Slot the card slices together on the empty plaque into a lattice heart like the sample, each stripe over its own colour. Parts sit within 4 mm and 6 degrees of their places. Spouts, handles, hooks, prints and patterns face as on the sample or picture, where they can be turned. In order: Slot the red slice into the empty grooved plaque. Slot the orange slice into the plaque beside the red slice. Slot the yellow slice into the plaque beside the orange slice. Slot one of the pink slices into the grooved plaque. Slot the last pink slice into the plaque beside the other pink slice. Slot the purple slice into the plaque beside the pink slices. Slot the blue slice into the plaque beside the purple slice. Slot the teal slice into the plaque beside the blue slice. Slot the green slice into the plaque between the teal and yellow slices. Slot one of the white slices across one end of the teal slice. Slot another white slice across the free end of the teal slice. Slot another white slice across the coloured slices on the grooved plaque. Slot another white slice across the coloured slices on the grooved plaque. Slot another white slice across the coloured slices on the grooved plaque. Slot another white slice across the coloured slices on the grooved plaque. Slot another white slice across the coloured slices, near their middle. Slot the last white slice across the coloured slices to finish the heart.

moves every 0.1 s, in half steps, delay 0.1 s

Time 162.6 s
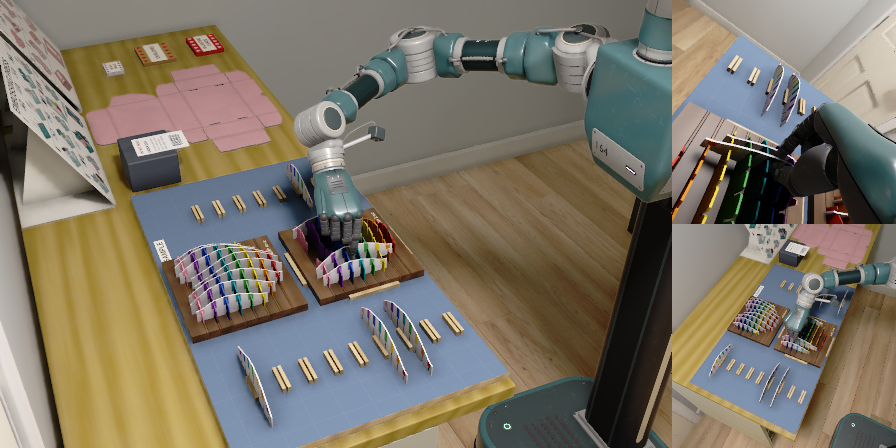C535 R507711531505599490529489405000t515538624i516558626m507545562r490543556l478541551e541661624

Rm500499504l500499503
R503498497m500499507r500499506l501498505
Rt501499500r500499505l500499503
R502494499m500500503r500499504l500500503
R503482500m500500502r500499503l500500502
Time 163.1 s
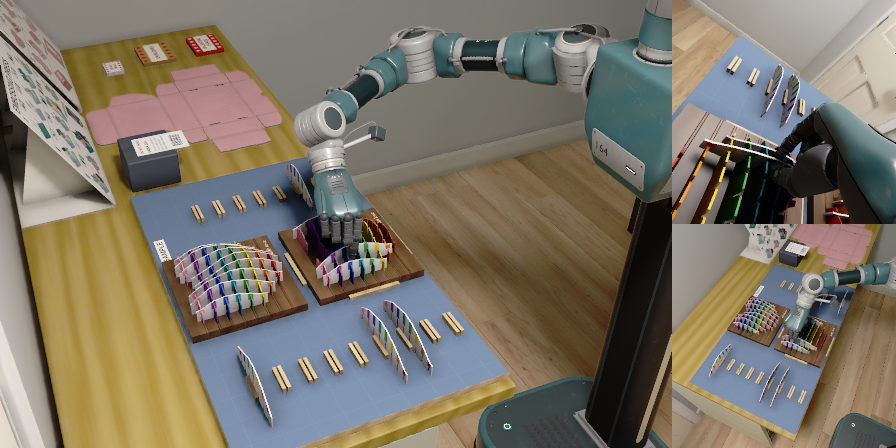C535 R507711531505599490529489405001t515536625i516559626m507543570r490540563l478540556e541661624

R503468500m500500502r500500502
R504454499
R508454501m500500502l500500501
R523470510m500500502r500500501
R541492519
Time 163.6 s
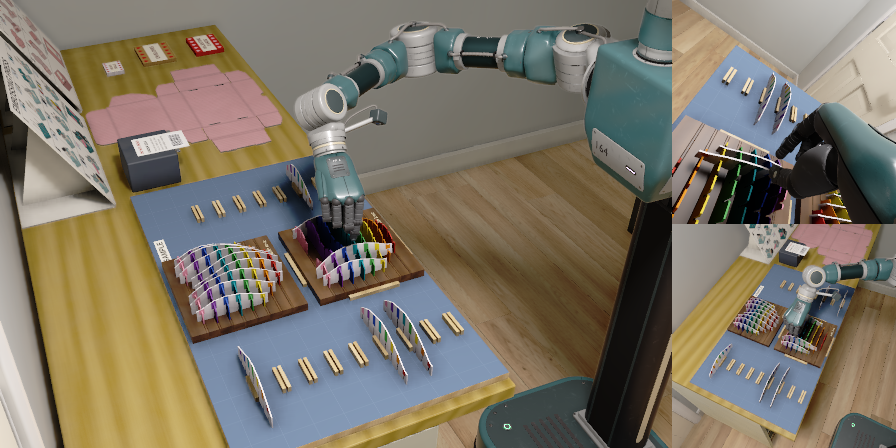C535 R508702531505599490529489405001t515535624i516559626m507543573r490540566l478540559e541659625

R550510524497502500500l501499501
R548520521
R530524512
R513522503e505500506
R504514499
